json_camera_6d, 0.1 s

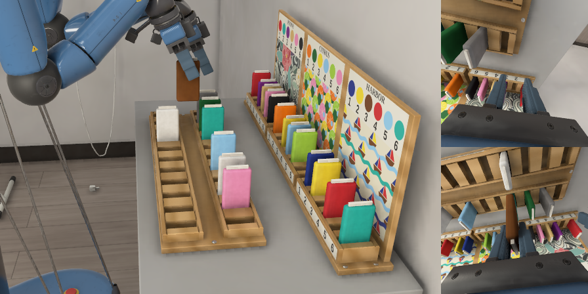R -67 -175 1194, 39 79 47, -17 -44 88, 20. L -39 -217 1399, 39 79 47, -16 -44 88, 33. Base. Camera 1412, 3 -90 -44
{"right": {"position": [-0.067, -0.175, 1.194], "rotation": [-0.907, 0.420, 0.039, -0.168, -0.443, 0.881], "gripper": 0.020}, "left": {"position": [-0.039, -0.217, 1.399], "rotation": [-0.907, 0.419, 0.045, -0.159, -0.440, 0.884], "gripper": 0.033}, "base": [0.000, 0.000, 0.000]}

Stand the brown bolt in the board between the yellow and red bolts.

{"right": {"position": [-0.038, -0.155, 1.156], "rotation": [-0.905, 0.423, 0.041, -0.165, -0.438, 0.884], "gripper": 0.000}, "left": {"position": [-0.037, -0.211, 1.385], "rotation": [-0.908, 0.417, 0.045, -0.158, -0.439, 0.885], "gripper": 0.033}, "base": [0.000, 0.000, 0.000]}
